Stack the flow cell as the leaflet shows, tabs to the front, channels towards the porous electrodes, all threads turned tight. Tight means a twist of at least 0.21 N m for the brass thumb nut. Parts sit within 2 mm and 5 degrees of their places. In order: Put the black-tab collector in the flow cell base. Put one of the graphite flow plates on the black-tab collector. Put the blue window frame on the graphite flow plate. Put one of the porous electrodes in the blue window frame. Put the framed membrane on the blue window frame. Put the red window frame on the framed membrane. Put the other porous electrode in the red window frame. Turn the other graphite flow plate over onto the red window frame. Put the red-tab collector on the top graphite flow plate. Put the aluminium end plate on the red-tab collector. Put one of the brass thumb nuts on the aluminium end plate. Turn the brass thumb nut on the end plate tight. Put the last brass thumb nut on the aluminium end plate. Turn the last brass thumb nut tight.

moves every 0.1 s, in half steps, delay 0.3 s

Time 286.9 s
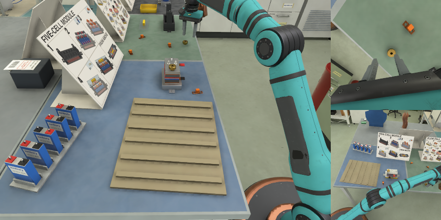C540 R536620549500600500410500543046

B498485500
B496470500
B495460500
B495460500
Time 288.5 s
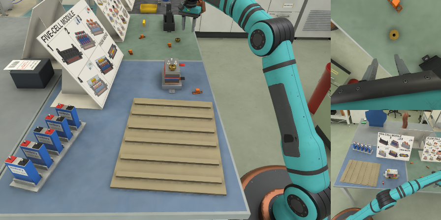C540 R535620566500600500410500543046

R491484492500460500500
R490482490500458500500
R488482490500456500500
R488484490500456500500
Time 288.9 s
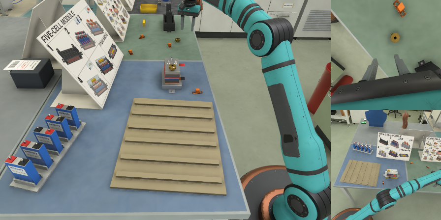C540 R534619565500600500404500528046

R488484490500454502500
R487486491500454502500
R488486490500454502500
R488488490500456500500
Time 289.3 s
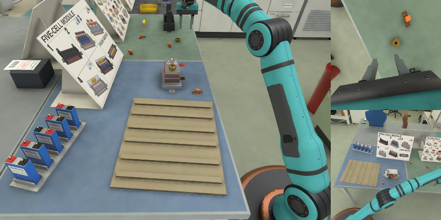C540 R531616564500600500400500498046

R488490490500456500500
R488490490500456500500
R487494491500454500500
R488494490500454500500
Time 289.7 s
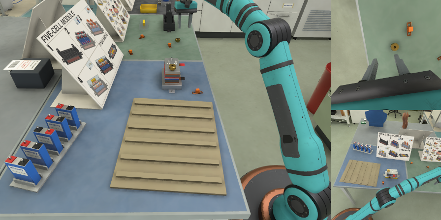C540 R529614562500600500404500474046

R490496490500454500500
R490498490500456500500
R490500490500456502500
R487500491500456502500
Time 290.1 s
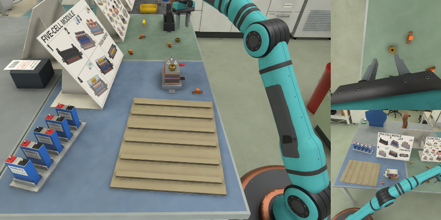C540 R526614561500600500417500445046

R488502490500456502500
R488502490502456500500
R488510490502458500500
R489514492500462500500
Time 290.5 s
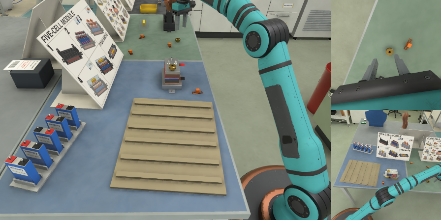C540 R524614560500600500434500424046

R493524495500474500500
R499528496500484500500
R501522496
hold
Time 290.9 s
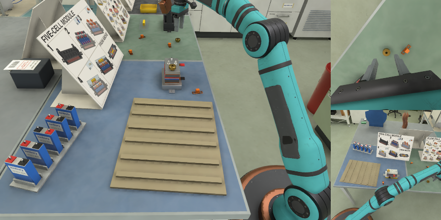C540 R521617558500600500454500411046

hold
hold
R502514498
R504532499
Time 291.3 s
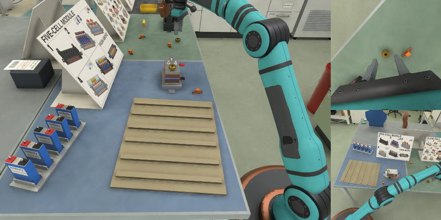C540 R521620558500600500456500410046

R504544499
R502540498
R502534498
R502530498
R502520498
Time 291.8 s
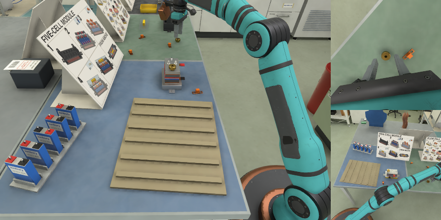C540 R521625558500600500456500410046

hold
hold
R502496498
hold
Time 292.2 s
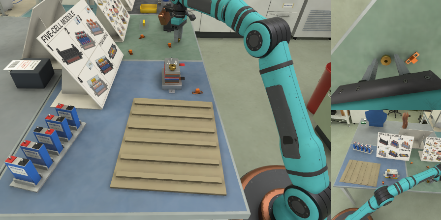C540 R521632558500600500456500410046

R502496498500500500470
hold
hold
hold
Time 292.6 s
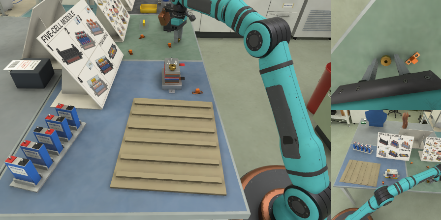C540 R521632558500600500456500410034

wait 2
R502478498
R501460492500496500500
R497440473500488500500
R493436452500478500500
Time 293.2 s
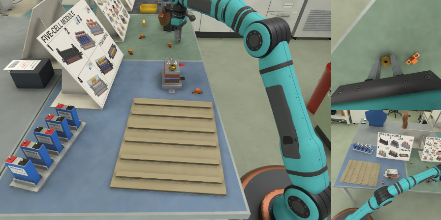C540 R521631558500600500456500410027

R490440427500468500500
R488446412500462502500
R486450402500458502500
R487452400500456502500
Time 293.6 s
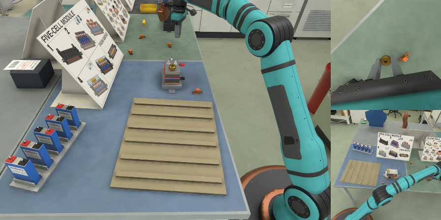C540 R520622551500600500467500406027

R487454400500456500500
R487454398500456500500
R491452397498456500500
R492450393498456500500
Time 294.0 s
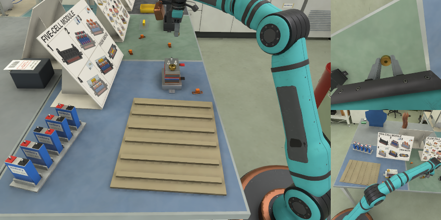C540 R518614534500600500493500400027

R495450389498456500500
R495452385500456500500
R495456385500456502500
R497460387500456502500
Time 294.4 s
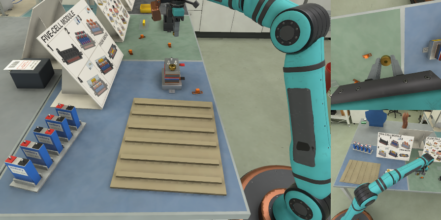C540 R516606516500600500520500402027

R496470391498456500500
R494480395498456500500
R490494402498456500500
R489502408500456500500
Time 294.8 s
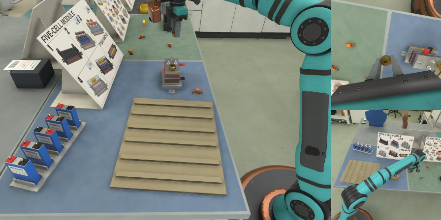C540 R515599496500600500545500411027

R490512415500458500500
R489516419500458500500
R489524429498462502500
R491528441498468500500
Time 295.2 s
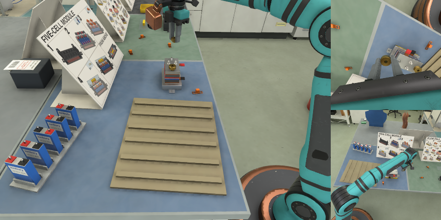C540 R513600480500600500568500426027

R493532460498480500500
R496532477500488500500
R500522490
R503510496
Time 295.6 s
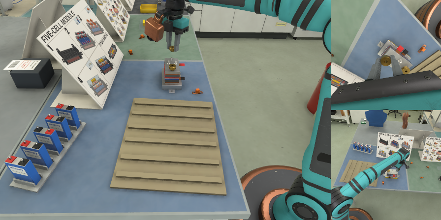C540 R511605469501600500581499442027

hold
hold
hold
hold
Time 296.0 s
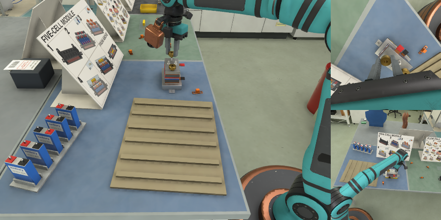C540 R511608468500600500582500443027

hold
R501498496
R501502496
R501506496
R502510498
R502510498
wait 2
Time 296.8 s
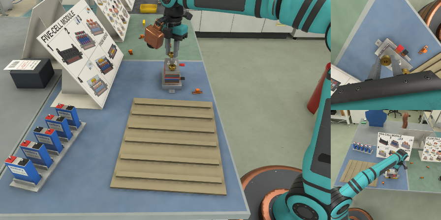C540 R511609468500600500582499443027

R502496498
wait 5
R502496500502544500500
R502498500502590500500
R502498500502626500500
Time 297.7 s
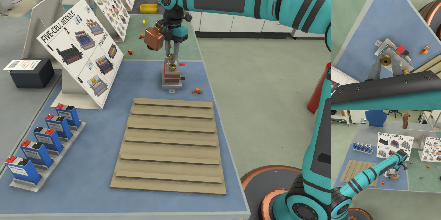C540 R511610468500600500582499443027

R502498500502632502500
R502498500502632502500
R502498500502632500500
R502498500502634500500
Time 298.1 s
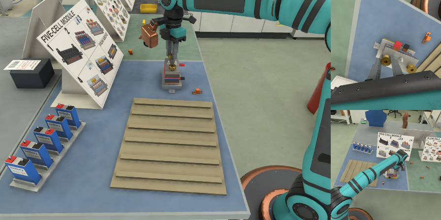C540 R511610468501600499543499410027

R502498500502634500500
R502498500502634500500
R502498500502632500500
R502498500502632500500
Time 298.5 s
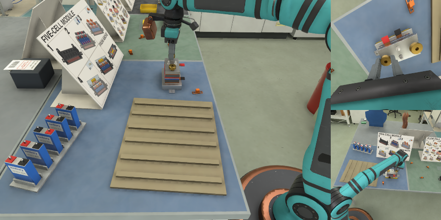C540 R511610467500600499475499403027

R502498500502634498500
R502498500500634498500
R502498500500634500500
R502498500500632500500
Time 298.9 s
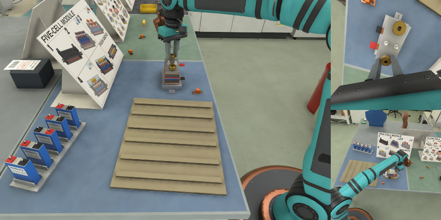C540 R511611467499600500408499461027

R502498500500632498500
R502498500500634498500
R502498500500634500500
R502498500500634500500
